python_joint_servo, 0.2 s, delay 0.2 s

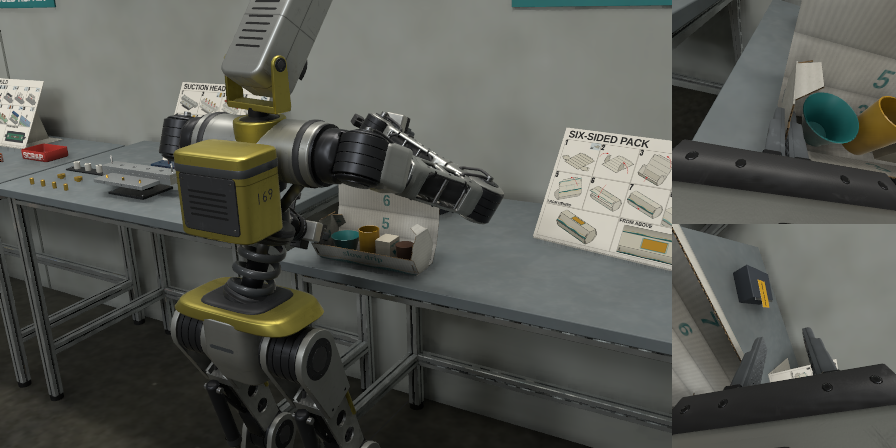R joints 59 27 -62 122 9 -87 -19, 523 -49 1084, 91 14 -39, 40 -10 91, 46. L joints 67 38 -123 126 -15 -91 116, 409 137 856, 88 1 -47, 1 -100 0, 1. Torso joints 430. Base. Camera -1103 -960 1545, 77 54 -33, 55 -83 -6
right.servo_j([1.034, 0.468, -1.083, 2.130, 0.149, -1.523, -0.327])
right.gripper.move(0.046)
left.servo_j([1.172, 0.662, -2.143, 2.198, -0.257, -1.583, 2.028])
left.gripper.move(0.001)
torso.move(0.430)
base.move(0.000, 0.000, 0.000)

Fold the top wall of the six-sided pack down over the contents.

right.servo_j([1.120, 0.441, -0.963, 1.935, 0.570, -1.508, -0.442])
left.servo_j([1.174, 0.664, -2.143, 2.200, -0.254, -1.582, 2.025])
left.gripper.move(0.000)
torso.move(0.429)
